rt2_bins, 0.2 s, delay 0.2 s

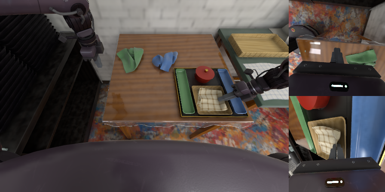R 400 -397 727, 0 57 -82, -1 -82 -57, 2. L 530 217 842, 0 0 -100, 100 -1 0, 0. Base. Head 0 60. Camera 121 -2 1247, 50 0 -87, 0 -100 0

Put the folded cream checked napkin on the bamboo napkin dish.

0 128 128 128 128 128 128 221 128 128 128 128 128 128 255 128 128 128 128 128
